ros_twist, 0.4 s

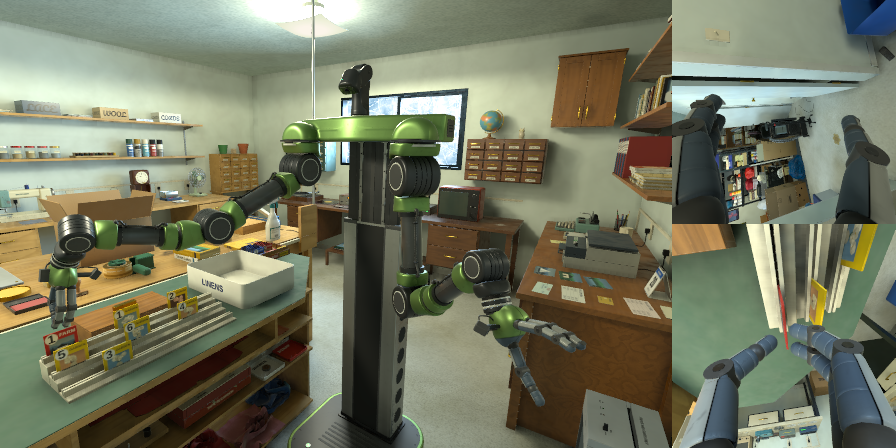R 805 -398 148, 22 9 -97, -3 100 9, 13, tips 0 -16 145, 12 14 147, -12 14 146. L 369 637 196, 55 78 -31, -18 -25 -95, 126, tips 0 75 145, 12 -74 147, -12 -74 147. Base. Camera 1050 647 587, -79 -57 -22, -59 81 1

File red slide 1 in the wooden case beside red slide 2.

right_twist: {linear: {x: 0.002, y: -0.001, z: -0.049}, angular: {x: 0.00, y: 0.00, z: 0.00}}
right_gripper: {position: 0.003}
right_thumb: {thumb_x: 0.000, thumb_y: 0.013, thumb_z: 0.000}
right_index: {index_x: 0.000, index_y: -0.013, index_z: 0.000}
right_middle: {middle_x: 0.000, middle_y: -0.015, middle_z: 0.000}
left_twist: {linear: {x: 0.001, y: 0.000, z: 0.000}, angular: {x: 0.00, y: 0.00, z: 0.00}}
left_gripper: {position: 0.126}
left_thumb: {thumb_x: 0.000, thumb_y: 0.000, thumb_z: 0.000}
left_index: {index_x: 0.000, index_y: 0.000, index_z: 0.000}
left_middle: {middle_x: 0.000, middle_y: 0.000, middle_z: 0.000}
cmd_vel: {linear: {x: 0.000, y: 0.000}, angular: {z: 0.000}}
